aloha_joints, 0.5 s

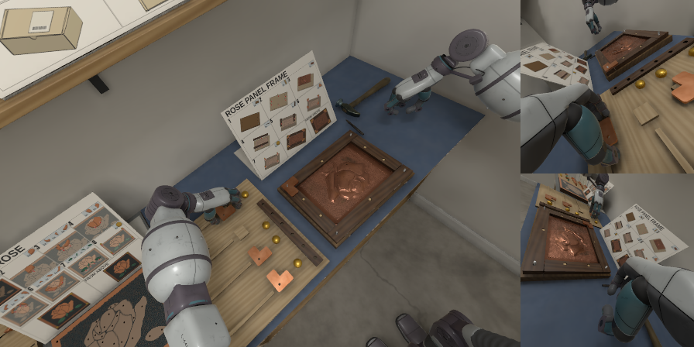R joints 33 32 -6 88 63 -86 -51, 681 -345 906, 1 0 -100, 53 85 1, 11, tips 24 36 133, 26 81 135, 8 54 93. L joints 60 39 -49 52 97 -75 -86, 758 368 832, 0 -2 -100, -14 99 -2, 70, tips 21 -13 153, 30 -103 155, 6 -104 154. Torso joints 557. Base. Camera 341 328 1607, 52 -16 -84, -52 -84 -16
[1.039, 0.678, -0.850, 0.904, 1.692, -1.316, -1.495, 0.59, 0.021, -0.013, 0.153, 0.030, -0.103, 0.155, 0.006, -0.104, 0.154, 0.581, 0.564, -0.097, 1.535, 1.105, -1.493, -0.881, 0.09, 0.024, 0.036, 0.133, 0.026, 0.081, 0.135, 0.008, 0.054, 0.093, 0.557, 0.000, 0.000, 0.000]

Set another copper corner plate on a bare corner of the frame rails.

[1.038, 0.674, -0.850, 0.897, 1.691, -1.314, -1.500, 0.53, 0.021, -0.018, 0.153, 0.030, -0.098, 0.155, 0.006, -0.099, 0.154, 0.581, 0.563, -0.098, 1.534, 1.105, -1.493, -0.882, 0.10, 0.024, 0.035, 0.133, 0.026, 0.081, 0.135, 0.008, 0.054, 0.093, 0.557, 0.000, 0.000, 0.000]
